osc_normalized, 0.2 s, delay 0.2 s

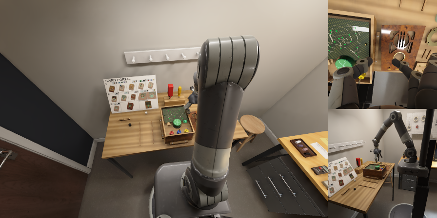R 515 -118 172, -2 -4 -100, 11 -99 4, 53, tips 0 -39 176, 30 124 158, 0 37 178, -30 125 157. Base. Head -5 50. Camera 16 149 823, 63 -6 -77, -9 -100 0

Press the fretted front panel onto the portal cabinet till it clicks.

[0.005, -0.193, -0.193, 0.007, -0.016, 0.026, 0.29, 0.000, 0.000, 0.000, 0.000, 0.000, 0.000, 0.000, 0.000, 0.000, 0.000, 0.000, 0.000, 0.000, 0.000, 0.000, 0.000, 0.000]
